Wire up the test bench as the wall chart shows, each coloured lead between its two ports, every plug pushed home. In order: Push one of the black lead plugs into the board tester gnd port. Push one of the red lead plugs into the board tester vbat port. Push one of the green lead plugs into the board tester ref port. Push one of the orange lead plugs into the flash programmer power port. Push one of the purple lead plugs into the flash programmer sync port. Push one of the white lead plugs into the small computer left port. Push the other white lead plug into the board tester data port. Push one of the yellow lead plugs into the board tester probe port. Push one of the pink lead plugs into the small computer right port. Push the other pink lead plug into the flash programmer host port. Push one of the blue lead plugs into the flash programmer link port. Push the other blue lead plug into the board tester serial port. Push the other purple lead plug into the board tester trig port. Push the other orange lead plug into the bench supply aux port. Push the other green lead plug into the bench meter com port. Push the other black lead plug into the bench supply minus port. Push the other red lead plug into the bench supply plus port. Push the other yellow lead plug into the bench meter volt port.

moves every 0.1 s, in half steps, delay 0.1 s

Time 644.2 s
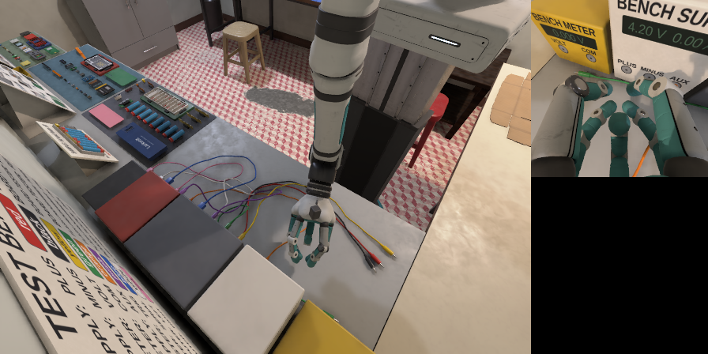C554 R519650299479557420455567560025t500471647i527491646m507510646r512483593l489496647e525514339

R523512476496472501500
R519510481498478499500
R515506486498486499500
R511504491498492499500
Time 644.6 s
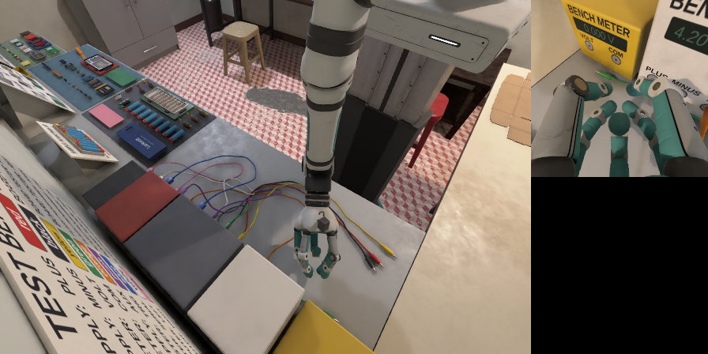C554 R525653293495555416444568548025t500471647i527491646m507510646r512483593l489496647e524517340

hold
R500498500500498500500
hold
hold
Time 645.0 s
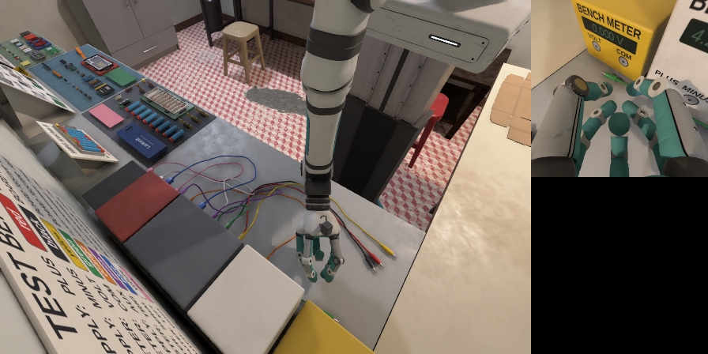C554 R526654291498554416442568545025t500471647i527491646m507510646r512483593l489496647e524518340

Ri497501500m502503500
hold
Rm502503500
Ri497501500
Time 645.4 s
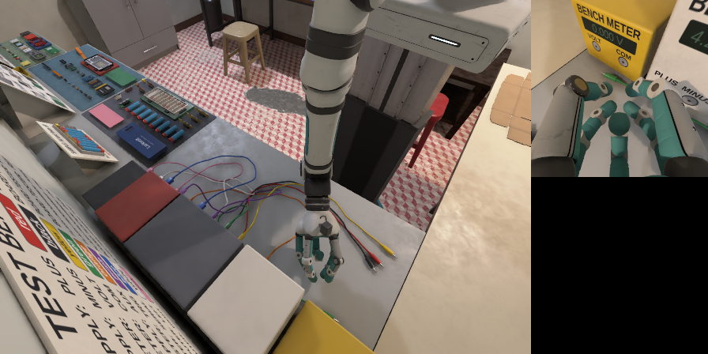C554 R526654291498554416442568545027t500471647i525492646m508512646r512483593l489496647e524518340

Ri497501500
Ri497501500
Ri497501500
Ri497501500
Ri497501500
Ri497501500
Ri497501500
Ri497501500
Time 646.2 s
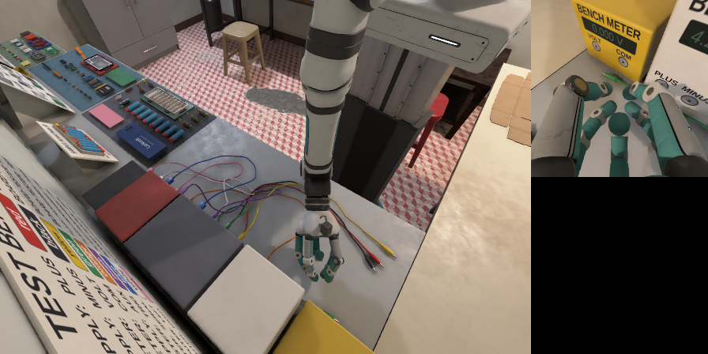C554 R526654291498554416442568545028t500471647i519494647m509513646r512483593l489496647e524518340

R500498500i497501500
R499502489500498500500i497501500
R500508475500494500500i497501500
R498512455500492500500i497501500
R497516442500490500500i497501500
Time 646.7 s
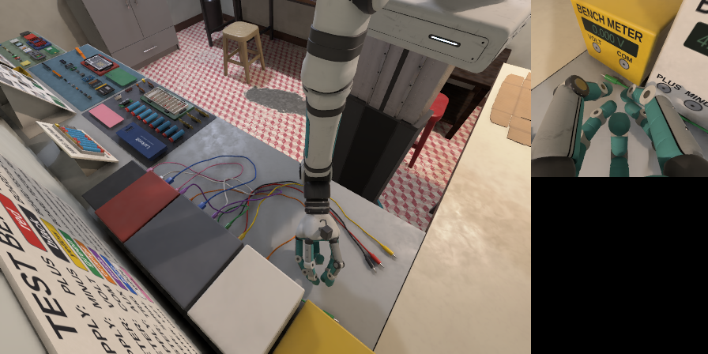C554 R526655288500554416441568544028t500471647i515495647m509513646r512483593l489496647e525519339

R495518447500492500500i497501500
R492520461500494500500i497501500
R491520478i497501500
R492520491i497501499
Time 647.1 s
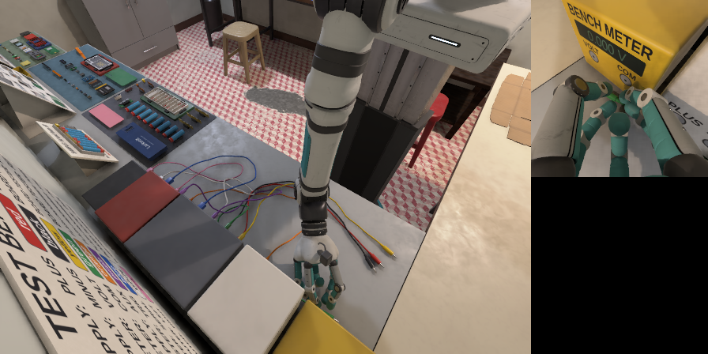C554 R526659277505554416439568540028t500471647i512496647m509513646r512483593l489496647e527524337

R498516499i497501499
R502512505500496500500i497501500
R508506513500490500500
R510502520502484501500l498500501
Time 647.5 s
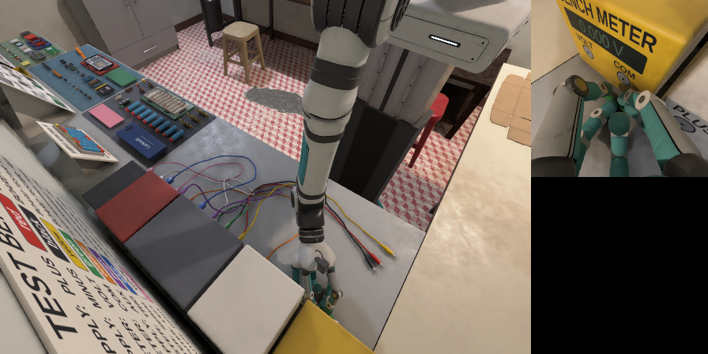C554 R525663276506554416438568539028t500471647i509497646m509513646r512483593l490496646e527528338

R513500524503478499500
R515500524503474499500
R512498521502470501500m499501500l500500499
R509498518502466501500
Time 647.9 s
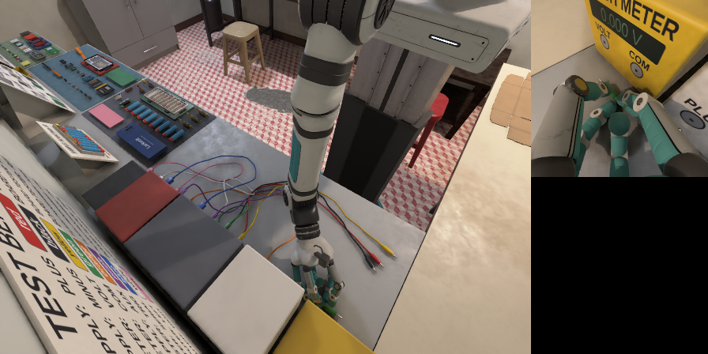C554 R528664280519556419433567531028t500471647i508497647m511512646r512483593l488496647e524528340

R506498515502464501500
R506498513502466501500
R505498510503472499500l500500501
R504498508501480498500
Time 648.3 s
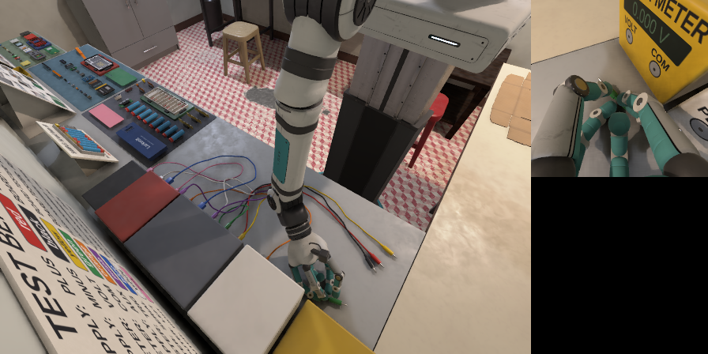C554 R530664283537557427426566514028t500471647i508497647m511512646r512483593l488496646e519528344

R502498505500490500500
hold
hold
hold
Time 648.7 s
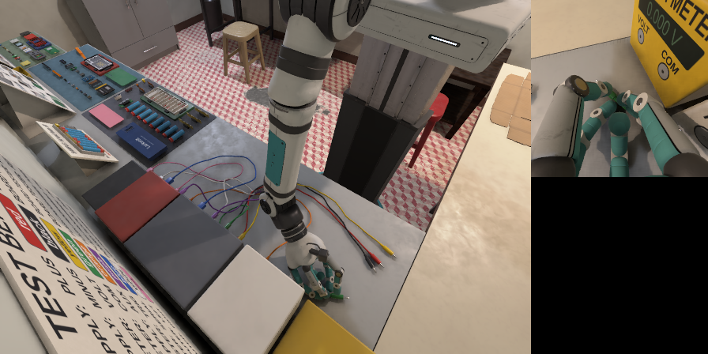C554 R531664284544557431425566507028t500471647i508497647m511512646r512483593l489496647e519529345

Ri503499501m496498500
hold
hold
Ri503500500
Ri504500500
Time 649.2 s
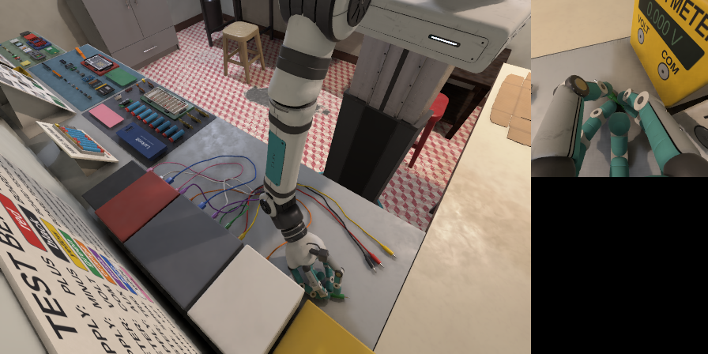C554 R531664284544557431426566508027t500471647i510496648m509510647r512483593l488496647e519529345

hold
Ri504500500
Ri503499500
Ri503499500
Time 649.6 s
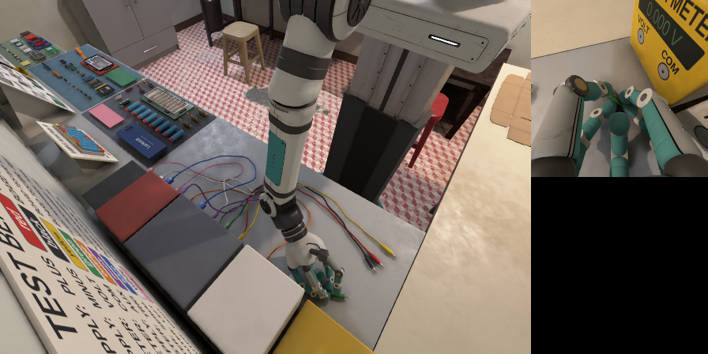C554 R531664284544557431426566508026t500471647i514495648m508510647r512483593l489496647e519529345

Ri503499500
Ri503499500
Ri503499500
R501498503500498500500i503499500
R504498501500494500500i503499500
R507498498500488500500i503499500
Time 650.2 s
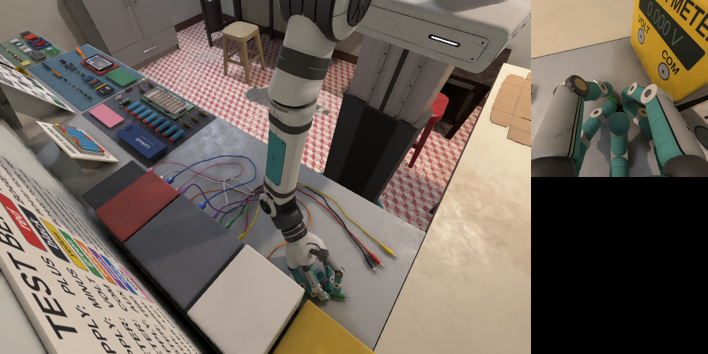C554 R531664284544557431426566507026t500471647i518494648m508510646r512483593l489496647e519529345

R513498492500480500500i503499500
R517498489502474501500i503499500
R519498488502472501500i503499500
R518498489502472501500i503499500
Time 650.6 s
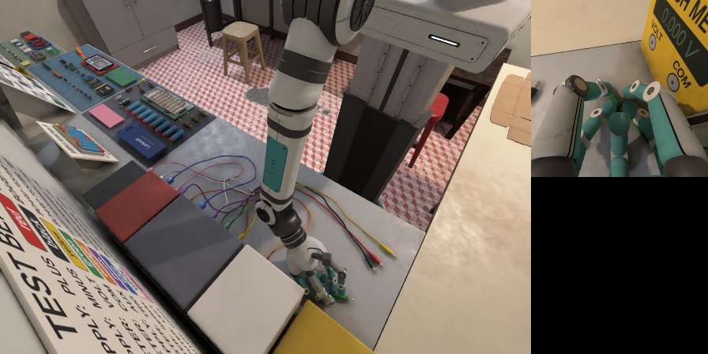C554 R533664282553558438425566497025t500471647i522493647m507510646r512483593l489496647e520530344

R515498493500478500500i503499500
R510498495500484500500i503499500l499500500
Ri503499499
R502498501m500500501l498500500
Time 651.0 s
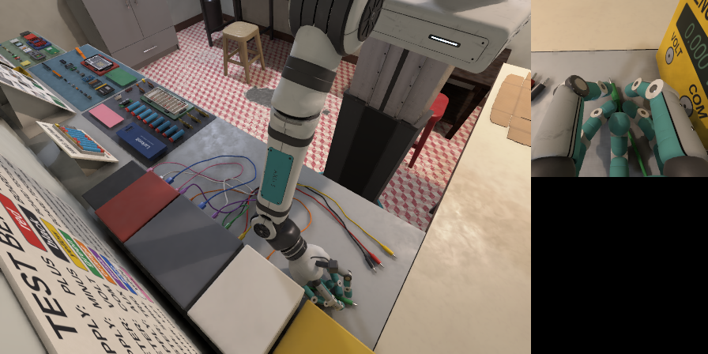C554 R537664280562558448426566485025t500471647i525492647m507510646r512483593l489496647e522533342

Rl499500500
hold
Rl499500501
R501498503499498502500m499502500l500500501
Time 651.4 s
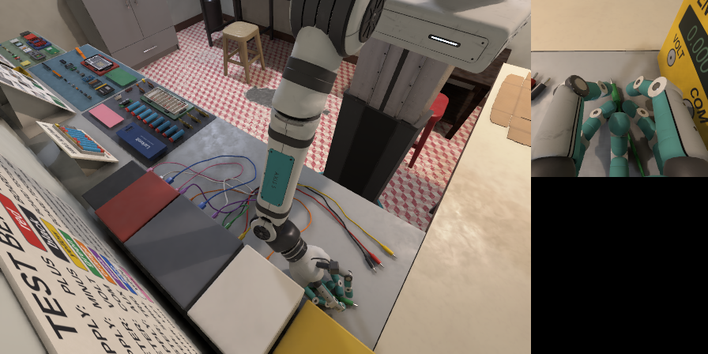C554 R537664280563558449426566485025t500471647i527491646m507509647r512483593l488496646e522533342

R501498503499494502500
R501500503500492500500m499503500
R501502503500492500500
R501502503500494500500m499503500l499501500
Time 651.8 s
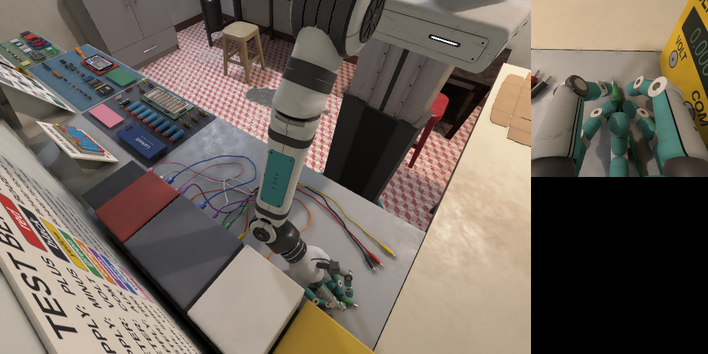C554 R537664280564559451426565482025t500471647i527491646m507509646r512483593l489496647e522533342

R501502503l498502500
Rm498504501l496503500
Rm497504501
Rm495503501l495504501
Rm494500499l502506499
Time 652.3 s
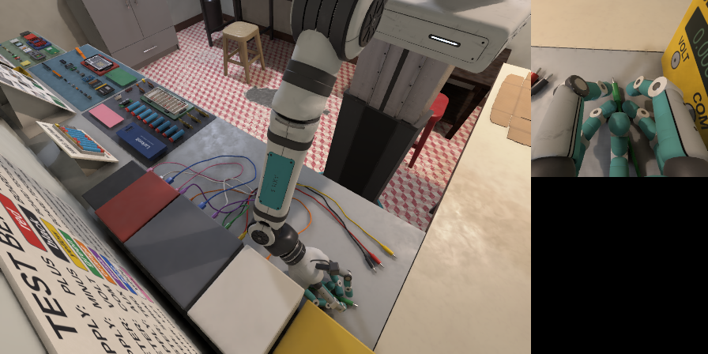C554 R537664280566559452427565480025t500471647i527491646m507509646r512483593l489496646e522534342

hold
Rm494500499
Rm495499499l502505499
hold
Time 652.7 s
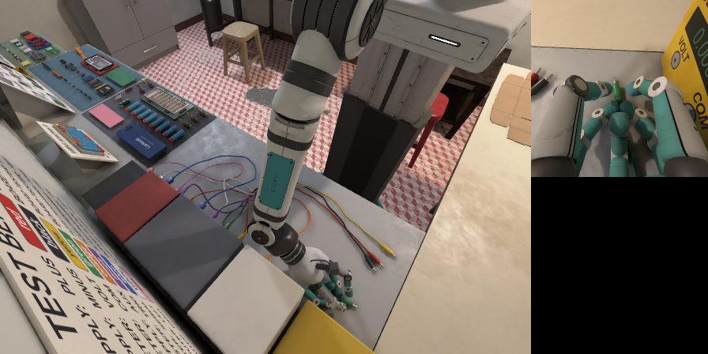C554 R537664280566559453427565480023t500471647i527491646m505507645r512483593l491498645e522534342

Rm496499499l502504499
hold
hold
hold
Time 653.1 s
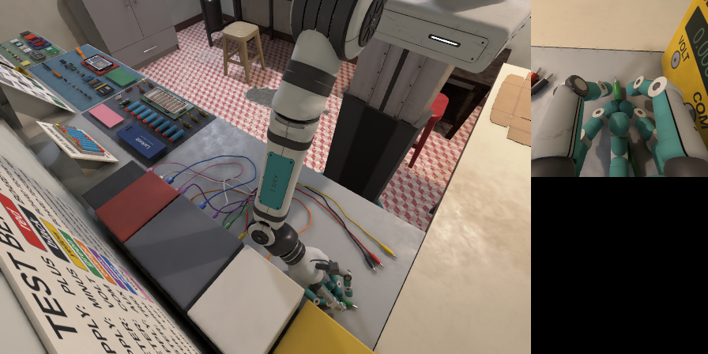C554 R537664280566559453427565480023t500471647i527491646m504507645r512483593l492497646e522534342

hold
R503496503
R503488503
R501478503m499497499l503500499
R499470502m500496499l504499499
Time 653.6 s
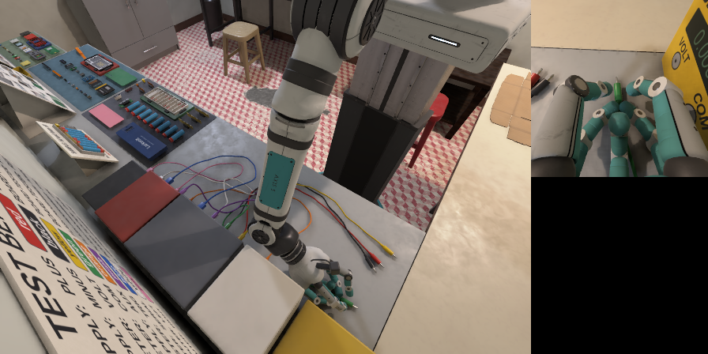C554 R538663280566559453427565480023t500471647i527491646m503508646r512483593l491499646e522533342

R499474502m500497499
R499480502l503501499
hold
Rl502501499
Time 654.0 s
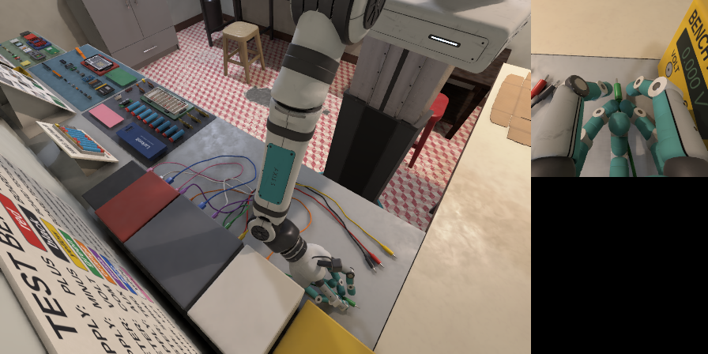C554 R537659280565559453427565480023t500471647i527491646m505506646r512483593l492497646e522528342

hold
hold
R501496504498504499500
R502496507498508499500
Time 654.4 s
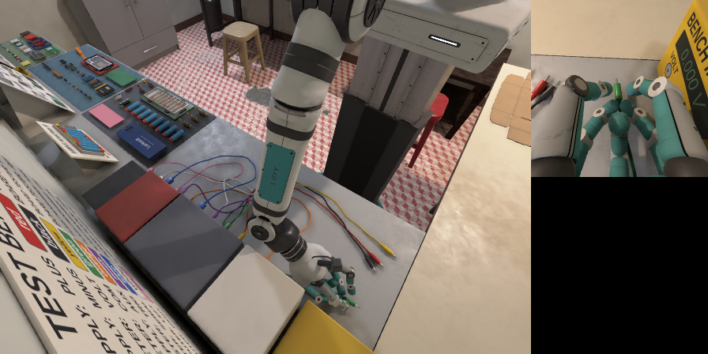C554 R537658280565559453427565480023t500471647i527491646m505507646r512483593l492497646e522528342

R505496510501514498500
R507496511499518497500
R508496513498526499500
R509496518498532499500
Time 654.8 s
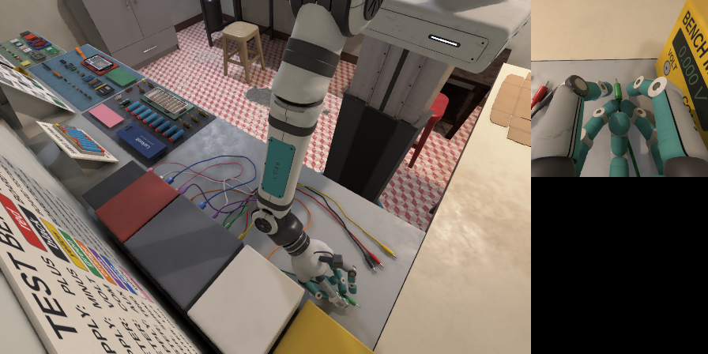C554 R538658281561558446426566487023t500471647i527491646m505507646r512483593l492497646e521526342

R512494519497534497500
R512496519497536497500
R512496519496538499500
R512494519496538499500
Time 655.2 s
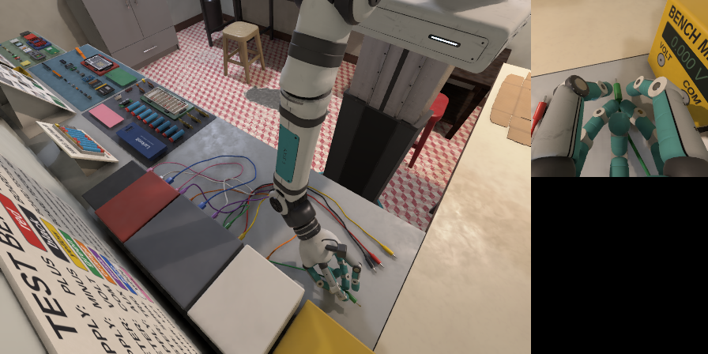C554 R540657284547556432426567505023t500471647i527491646m505507646r512483593l492497646e522522341

R512494519498536499500
R511496518498536499500
R509496516496538499500
R509496516496538499500
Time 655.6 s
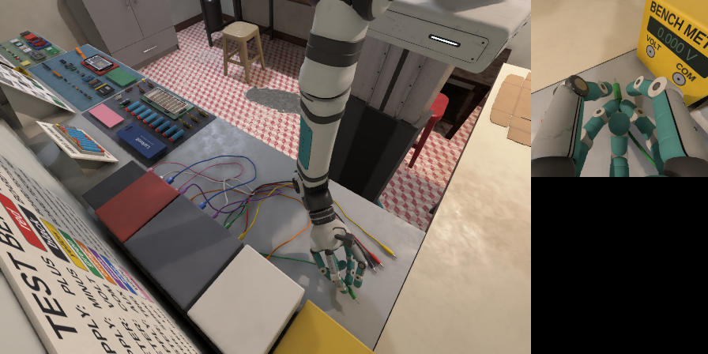C554 R542657287527555421431568523023t500471647i527491646m505507646r512483593l492497646e526520338

R508496513496538501500
R509496511496538501500
R508496509496538501500
R506494508497538501500
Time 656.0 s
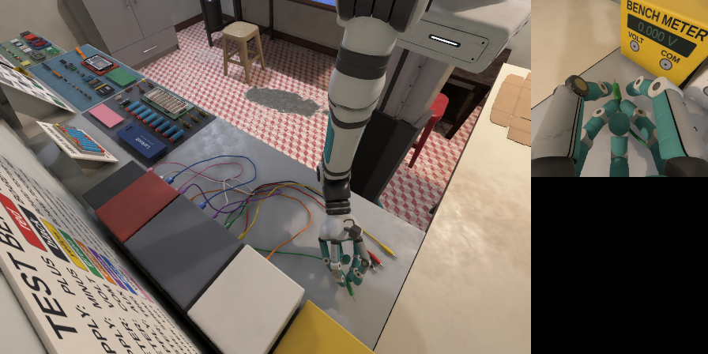C554 R543656290504552415440569540023t500471647i527491646m505507646r512483593l492497646e534522333

R506494508497538501500
R506494506496538501500
R506496506496538501500
R506496506497538501500
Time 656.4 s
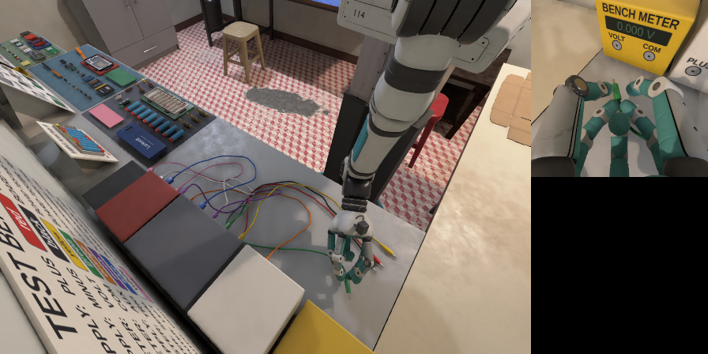C554 R543655291480551416453570553023t500471647i527491646m505507646r512483593l492497646e549523326

R502496501497538503500
R498496495497536503500
R493498485497536501500
R485498476497536501500
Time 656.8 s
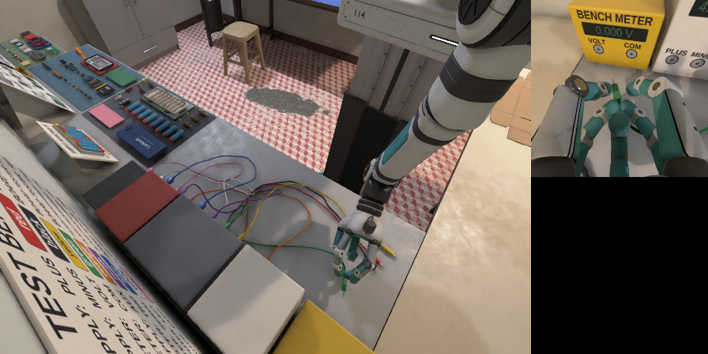C554 R543655291458549423467571563023t500471647i527491646m505507646r512483593l492497646e567524322

R480498466496530501500
R475500462497526501500
R474500466499520502500
R480498472500514500500
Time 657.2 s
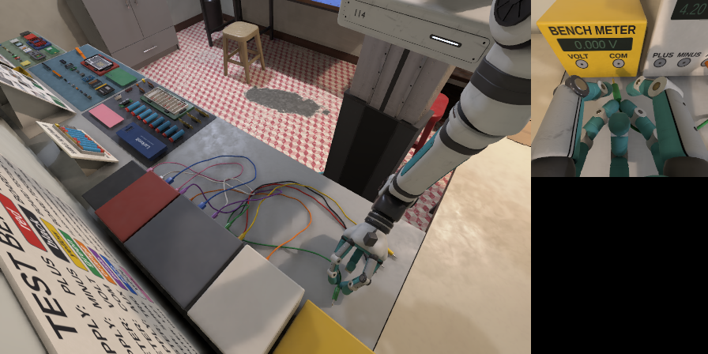C554 R538655285441547434481572567023t500471647i527491646m505507646r512483593l492497646e574524322

R486498480498508499500
R491498489
hold
hold
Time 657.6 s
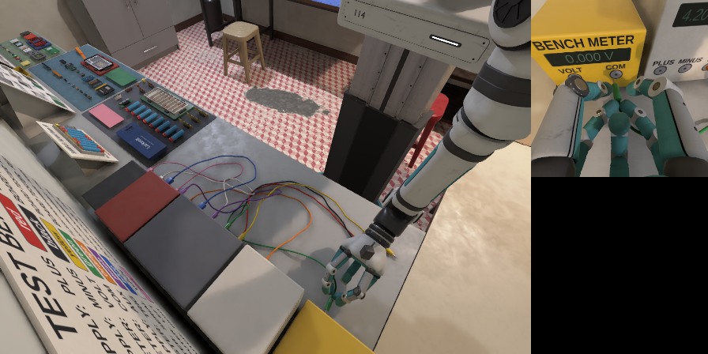C554 R534655280437547438486572568023t500471647i527491646m505507646r512483593l492497646e574524322

R499498502
hold
hold
hold
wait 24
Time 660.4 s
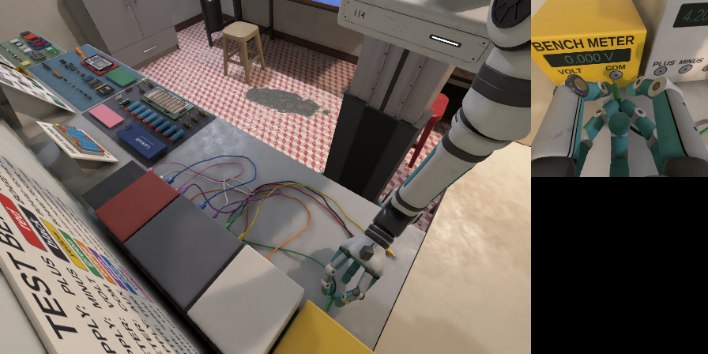C554 R534655280437546438486572568023t500471647i527491646m505507646r512483593l492497646e574524322

hold
hold
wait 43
R499496502
R497496503
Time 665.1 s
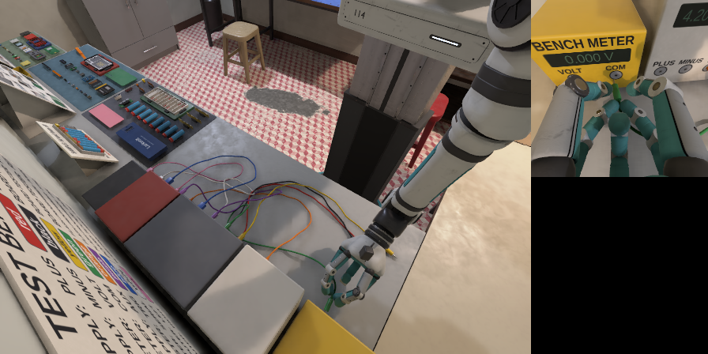C554 R534655280437546438486572568023t500471647i527491646m505507646r512483593l492497646e574524322

R492496504
R492496504
R493496502
hold
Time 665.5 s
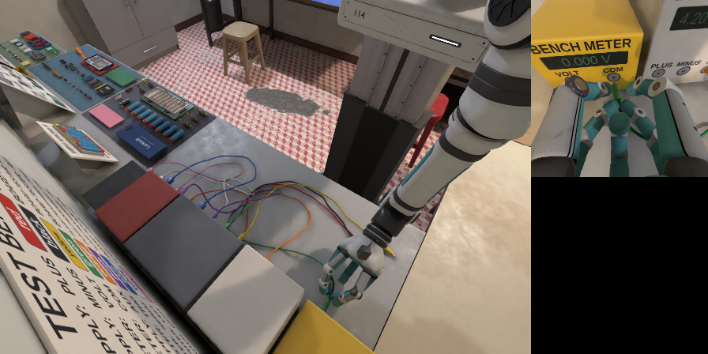C554 R533655280437546438486572568023t500471647i527491646m505507646r512483593l492497646e572524322

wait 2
R499498502
R497498501
R496498501
R496498499
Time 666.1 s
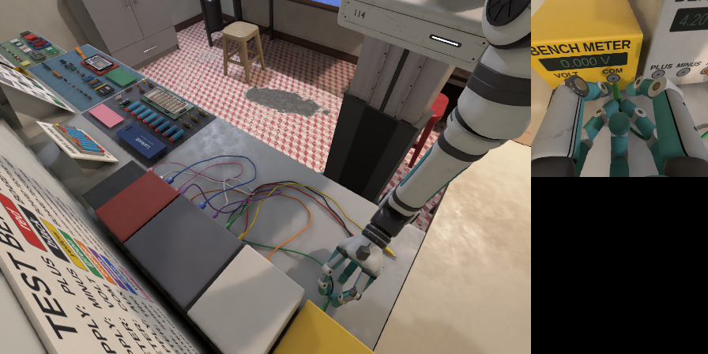C554 R532655280437546438486572568023t500471647i527491646m505507646r512483593l492497646e572524322

R495498496
R495498496
Rl503501498
R496496499l504501498
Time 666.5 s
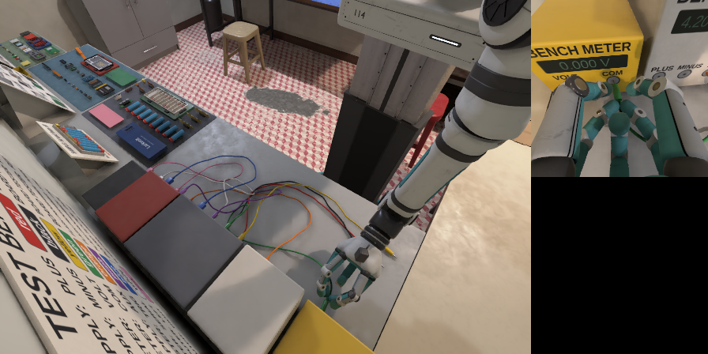C554 R532655279437547438486572568023t500471647i527491646m505507646r512483593l492498646e571524322

Rl506502497
hold
R498498499l507501497
Rl507501496
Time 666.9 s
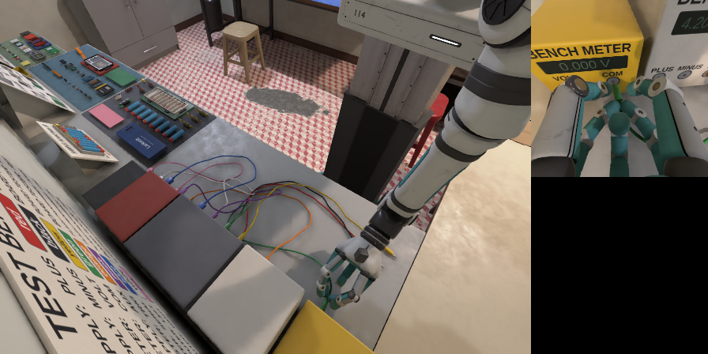C554 R531655279437547438486572568023t500471647i527491646m505507646r512483593l493498646e571524322

hold
Rl505500497
R498498495500492500500
R498500489500480500500l502501498
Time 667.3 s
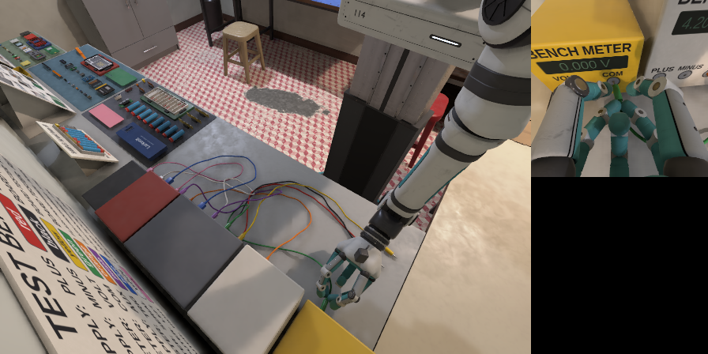C554 R531655279437547438486572568024t500471647i527491646m505508647r512483593l496498645e571524322

R494500487500482500500l500501500
R491498489l496500502
R492494487497496501500m498494497l493499504
R490492486497498501500l493497504
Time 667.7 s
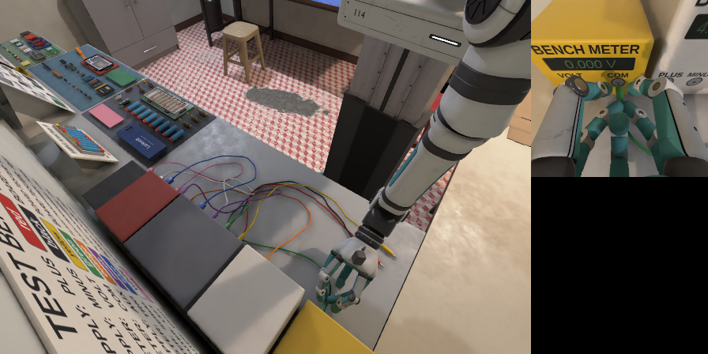C554 R531655277444547432479571567025t500471647i527491646m505510648r512483593l497500643e567524322

R488494485l494494504
R492496493l499498501
R494496498m499498499l502500500
R496496499m499498499l503501499
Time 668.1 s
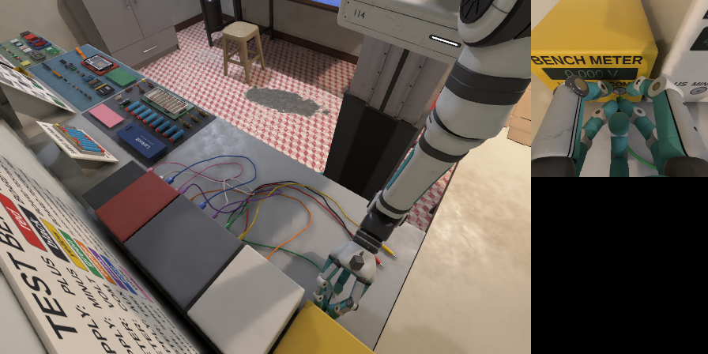C554 R529654274444546432478572566021t500471647i527491646m505504645r512483593l491497647e565523322

R498498499
R499500502
R502500505l502501499
R507500511
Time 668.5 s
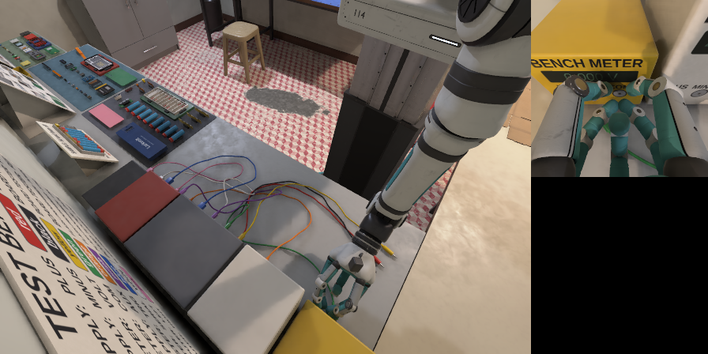C554 R529654274444546431478572566021t500471647i527491646m505503645r512483593l492497646e564523323

R510500514
R511502517
hold
R502498505
